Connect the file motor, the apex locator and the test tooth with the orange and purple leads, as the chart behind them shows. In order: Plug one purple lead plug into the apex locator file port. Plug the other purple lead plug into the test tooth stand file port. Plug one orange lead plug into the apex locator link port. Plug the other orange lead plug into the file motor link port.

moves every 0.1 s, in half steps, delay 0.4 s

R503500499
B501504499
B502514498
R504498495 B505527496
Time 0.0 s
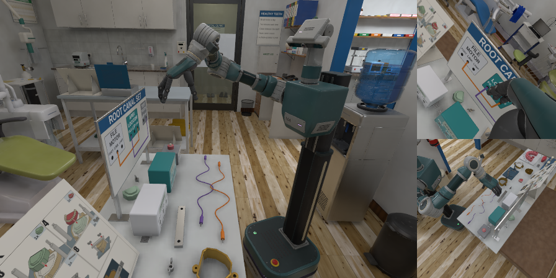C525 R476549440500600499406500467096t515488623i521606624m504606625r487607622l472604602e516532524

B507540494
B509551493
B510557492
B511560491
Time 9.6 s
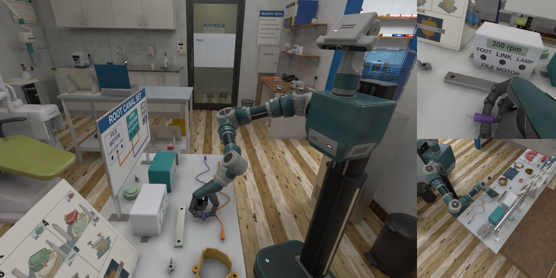C525 R498640391496588453400500508000t517534607i521555608m507544566r490540559l479540553e527589493

R491480533500538496500t500506497i501493496m500501499r500501499
R488482534498540495500t499505498i501494497r500502499
R488484534498540495500
R488486534498538495500
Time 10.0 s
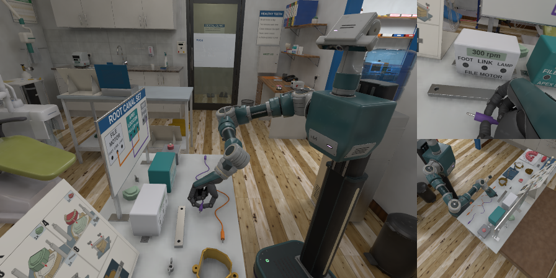C525 R496634396490588454404503527001t517534606i519556608m506545563r490541557l478541551e527587494

R491490533498538495500t501506497i502492496e496490494
R489492532497538497500t500505497i501493496e490472494
R489494532499538497500e486460492
R489498532497538497500e488458493
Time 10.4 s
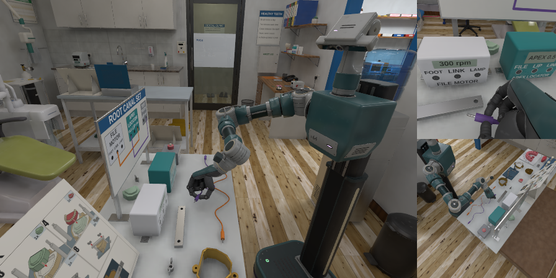C525 R493631404480588457416507553002t516534607i519556608m506545562r490543556l478542551e527587493

R489500532497538497500e490460494
R488504534497538497500e492466494
R488508534497538497500e496486498
R488510534496538498500e497488497
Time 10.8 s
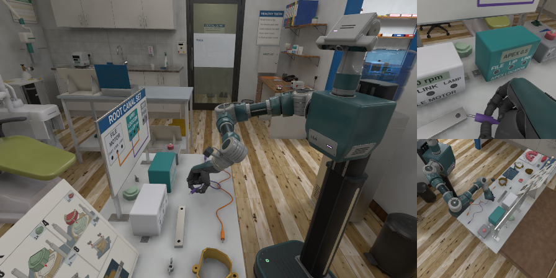C525 R489629411471588462434511574002t516534606i519556608m506545562r490543556l478542551e525582492

R489512532496538498500e497488497
R489514532494538498500
R489516532494540498500
R488518534496538498500e499496497
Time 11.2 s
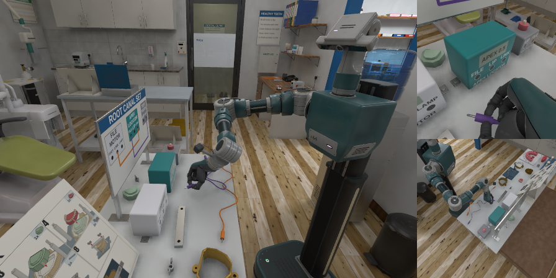C525 R486631419463587468457515589002t516534606i519556608m506545562r490543556l478542551e523576491

R490516528496534498500e497490492
R491512522497528501500t500506497
R496510514498518499500t500505497
R500504506500508500500
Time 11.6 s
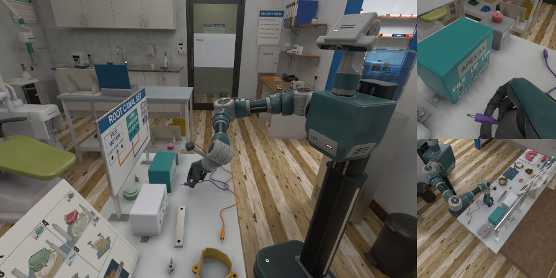C525 R483634426456587476485519597002t516534606i519556608m506545562r490543556l478542551e523576491

hold
hold
hold
hold
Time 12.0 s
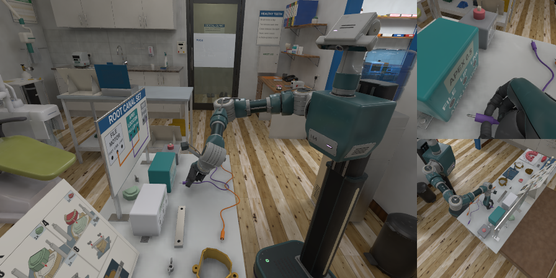C525 R480637431453586482502521598002t516534606i519556608m506545562r490543556l478542551e523575490

R493502501500508500500
R481504503500516500500
R477504503500518500500
R478502502500514500500
R480500500499508502500
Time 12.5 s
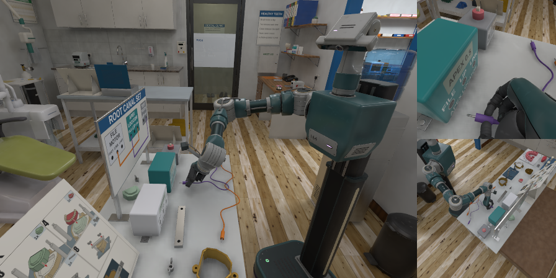C525 R480637431453586483502520598002t516534606i519556608m506545562r490543556l478542551e523576490

R483500499
R487498499
R492498499
R494498500
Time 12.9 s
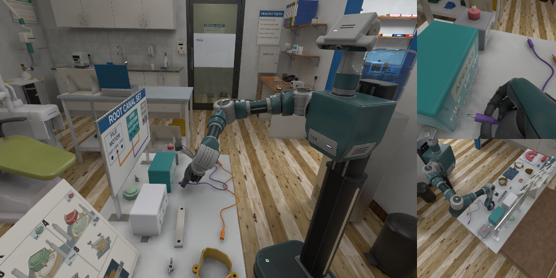C525 R476638432451587488513520597002t516534606i519556608m506545562r490543556l478542551e523577486

R496498500
R498498499
hold
Rt501506497i502492496
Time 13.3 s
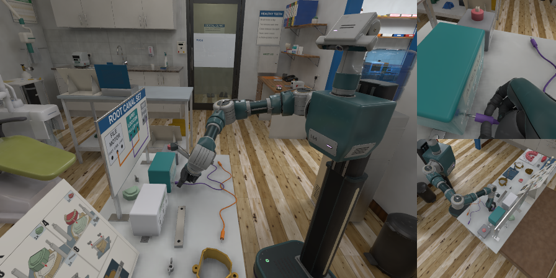C525 R472638432451586489514521597002t516534606i519556608m506545562r490543556l478542551e523576485

Rt501507496i502491494
Rt501510495i503488493m500500501
Rt502516491i503483489r500500501
Rt503521487i505480485
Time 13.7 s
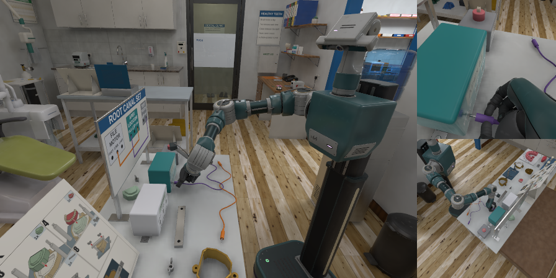C525 R472638432450586489514521597002t515534606i519556608m506545562r490543556l478542551e523576485

R499496497i505480484r499500500
R497494497t503522487i505479484r500500499
R493492497
R491494496t503521487m500500499
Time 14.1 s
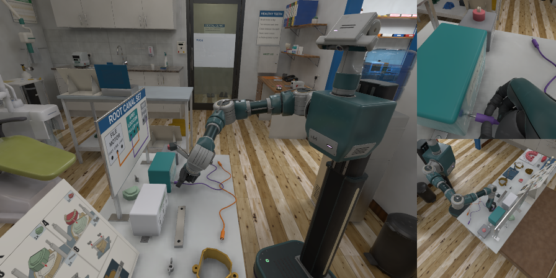C525 R472638432450586489514521597001t515534606i519555608m506545563r490543556l478542551e523576485

R486494496
R485496494
R483494495
R481496494
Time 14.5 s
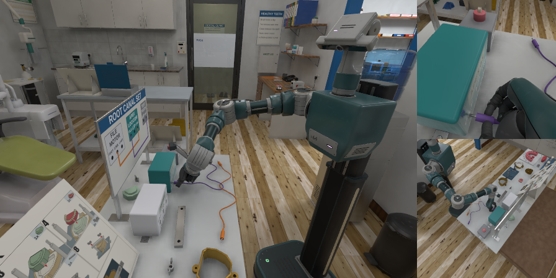C525 R471637432451586489514521597000t514535606i519556608m506545563r490543556l478542551e523576485

R481496494t505519489i505478482
R481496494
R485494494t508520488i505479485
hold
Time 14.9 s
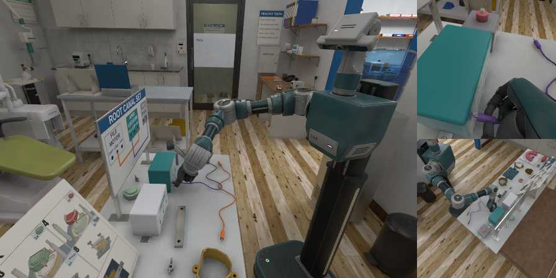C525 R469637432451586489515521597000t512536605i518556608m507545562r490543556l478542551e522576483

hold
hold
R495496496
R503498499
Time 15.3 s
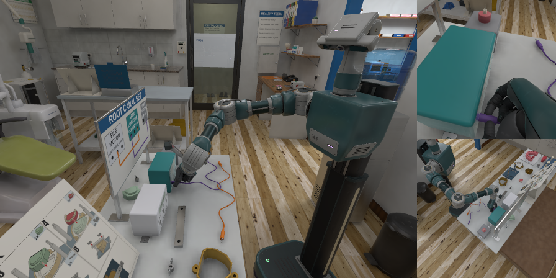C525 R468637432451586489515521597000t511537605i518556608m507545562r490543556l478542551e522576482

R505498498
R505498498
hold
hold
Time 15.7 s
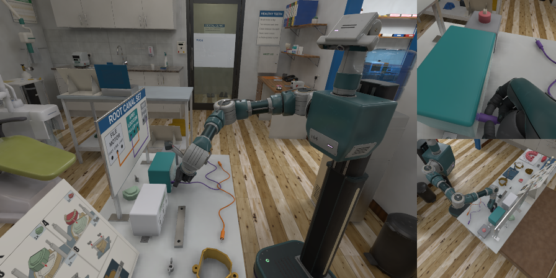C525 R468637432450586489514521597000t512537605i518557609m507545562r490543556l478542551e522576482

Rt504511494i503488493
Rt499500500i500499500
Rt500499500i500501500
Rt500498500i500501500
Rt501498500i500501499
Rt500497501i500502500
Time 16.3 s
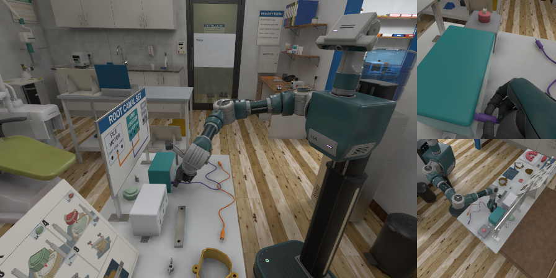C525 R468637432450586489514521597000t513536606i518556609m507545562r490543556l478542551e522576483

Rt501492502i499509499m500499504r500499504l500499503
Rt503493500i499511498m500498507
R504498500t504496500i499507499m500499508r500498507l501498506
Ri500501500m500500507
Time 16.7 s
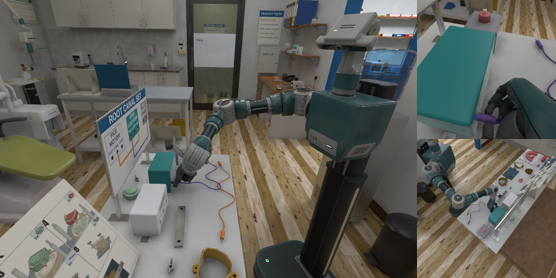C525 R468637432450586488514521597004t513534606i518559609m507545562r490543556l478542551e522576483

Rm500500505r500500503l500500503
Rt501500500r500500502l500500502
Rr500500502
hold
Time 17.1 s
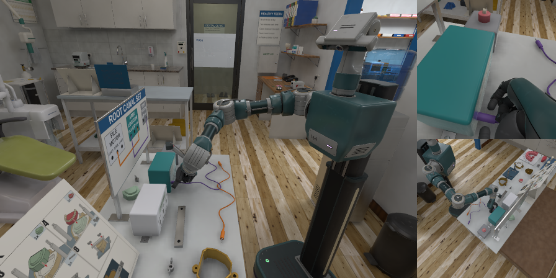C525 R468637432450586488514521597015t516527606i517569607m507544570r490541562l479540556e522576483

Rr500499501l500500501
R504494500
R509484499
R517472501500502500500
R526464504500504500500
R532466516503510499500e497470512
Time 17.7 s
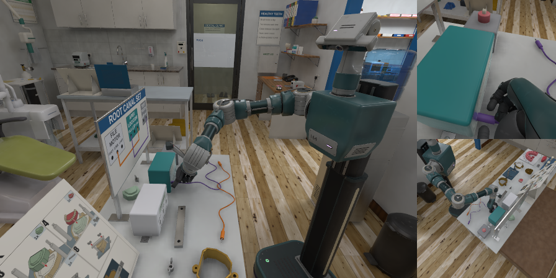C525 R468637432450586488514521597014t517527607i517567608m507543574r490541566l478539559e522576484

R536474532505518498500e496454514
R538482548507528499500e499450519
R537490563508534497500e500458520
R534494568508538497500e502462522
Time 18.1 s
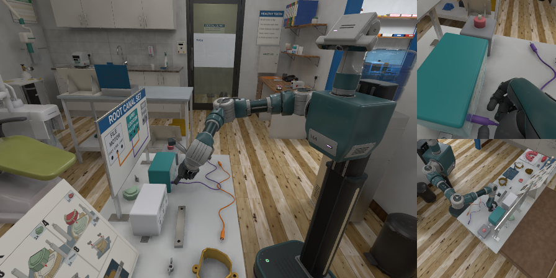C525 R471632433450586489515521597014t517527607i517567608m507543574r490540566l478539559e522574486

R533498570506540496500
R534502570507540494500
R533502570507538494500
R534506568509538495500
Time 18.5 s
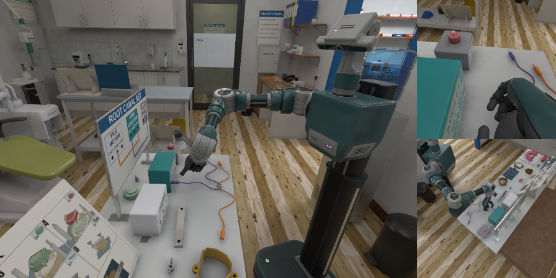C525 R479628443451587502533517593014t517527607i517567608m507543574r490540566l478539559e522564490

R534510568507540494500
R534512570507540494500
R531514571507538494500
R532518570505538493500
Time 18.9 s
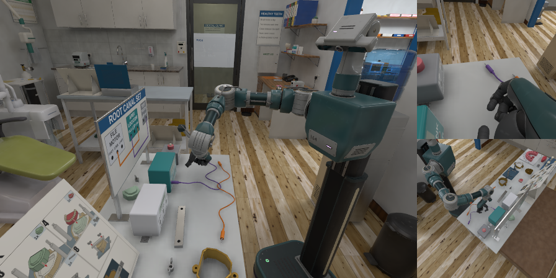C525 R486628459456588519558512580014t517527607i517567608m507543574r490540566l478539559e523562497

R532520570505538493500
R530516562504534495500
R524514551504528495500
R517508533502520496500
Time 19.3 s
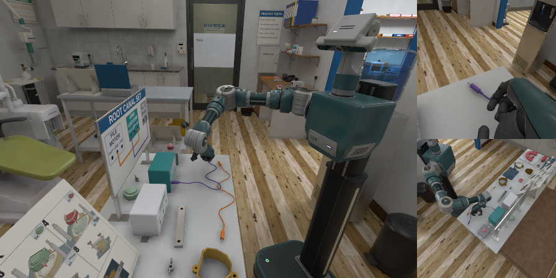C525 R493631474468588534579505561014t517527607i517567608m507543574r490540566l478539559e526565506

R507504514
R504500502
hold
hold
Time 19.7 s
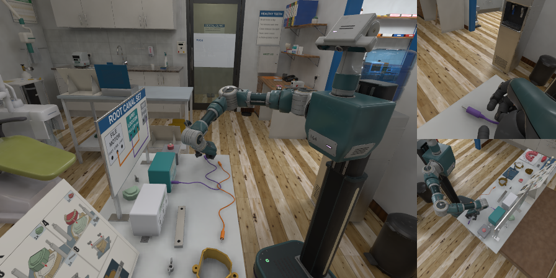C525 R499635488481588543592500540014t517527607i517567608m507543574r490540566l478539559e530568514

R505512509500502500500e497486497
R507524520500504500500e498482499
R506530522501504503500e498484499
R506532518499504502500e497496497
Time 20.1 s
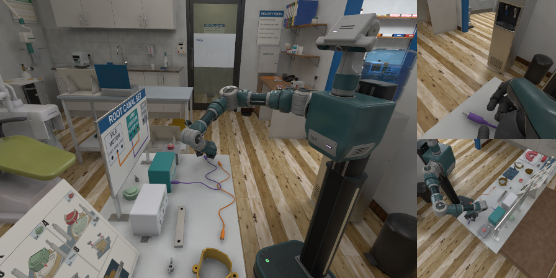C525 R500636490484588544593500536014t517527607i517567608m507543574r490540566l478539559e531568516

R503526508e499502497
R504522502500502500500e498508495
R503516499
R503510499
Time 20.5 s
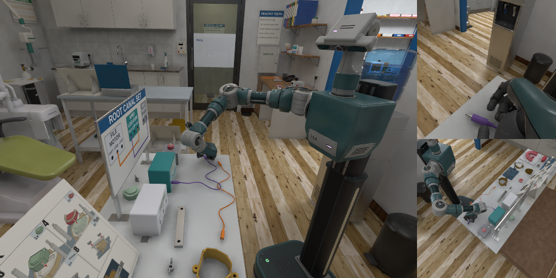C525 R500640494484588544594500534014t517527607i517567608m507543574r490540566l478539559e531565516

hold
hold
Rt499504501i500496501
hold
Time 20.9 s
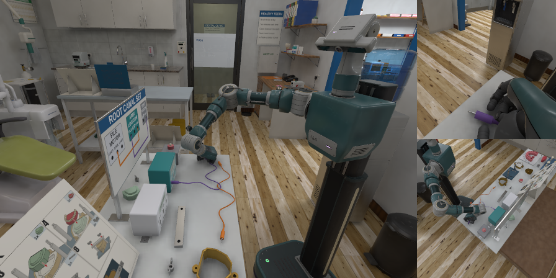C525 R500645495485588545595500532013t518527606i517567608m507543574r490540566l478539559e530566515

Ri500495500
R504508500t499503500i500495500
Ri500495500
Rt499502500i500496500
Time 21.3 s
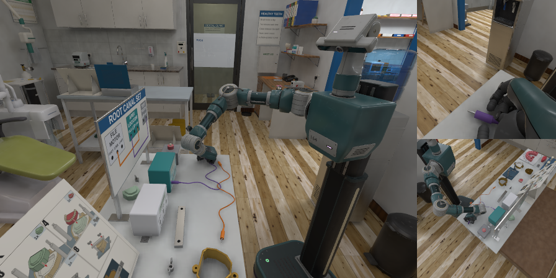C525 R500645495484588545595500532011t518528606i518565608m507543574r490540566l478539559e530566515

Rt499502501i501496501
Rt499503501i500496501
Rt499504501i500496501
Rt499502499i500499499
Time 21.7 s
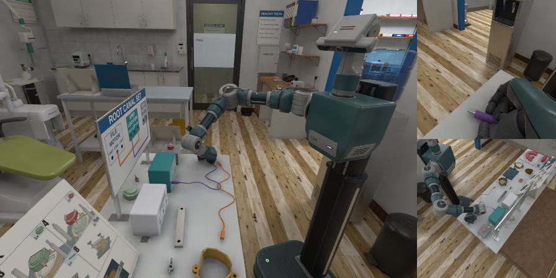C525 R500645495484588545595500532005t519532606i518560607m507543574r490540566l478539559e530566515

Rt499506497i501495497m500500498r500501498l501500498
Rt500510494i502491494m500500497r500500497
R503502499t500511495i502490495m500500497r500500497l501500497
R503496499t500511495i502490495m500500497r500500497
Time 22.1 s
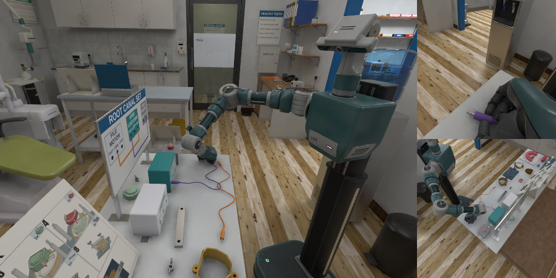C525 R501645495484588545595500532002t519533607i518557608m507543574r490540566l478539559e530566515

R503488499i502489495m500500497r500500497l500500498
R504478500t500509496i501491496m500500497r500500497l500500498
R505470498500498500500t500505497i499494497m500500497r500500497l500501498
R504466500499494502500t501504498i499495498m500500497l500501498
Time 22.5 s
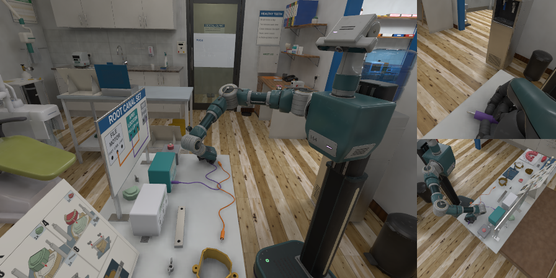C525 R500645495485588545595500532000t519535605i519557607m507544571r490540563l479539557e530566515

R500470500499486502500m500500497r500501497l500501498
R494476500498476504500m500500497l500501498
R487480499498468504500m500501498l500501498
R486484498498464506500m500501498r499501499
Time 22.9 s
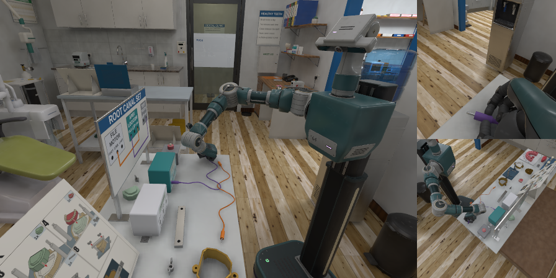C525 R501641495484588544594500534000t518535606i519556607m507544567r490540559l479540554e531564516

R483488499498464506500
R483490499498462506500
R482492501496462505500r500502499
R482492501496462505500
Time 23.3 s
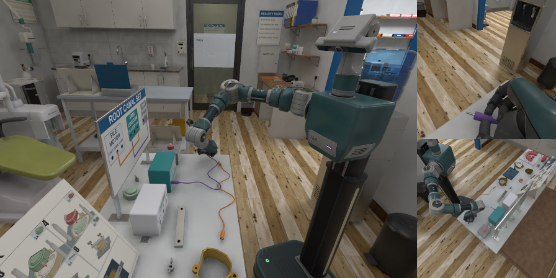C525 R498636495474588539586503551001t518534606i519556608m507544563r490541557l478541552e532561518

R482496501494462504500
R482498501494462504500e518488525
R482500501494462504500e517490522
R482500501496462505500
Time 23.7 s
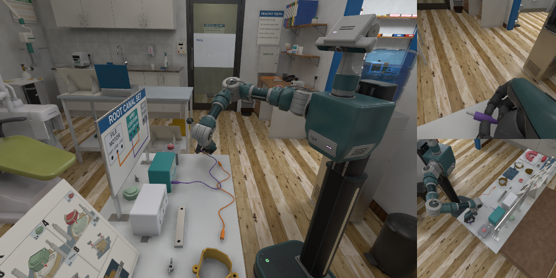C525 R494634495461588527569508572001t518534606i519556608m507545563r490543556l478542551e534558521

R482504501494462504500
R481506503495462502500
R481508503495462502500
R482508501493462501500
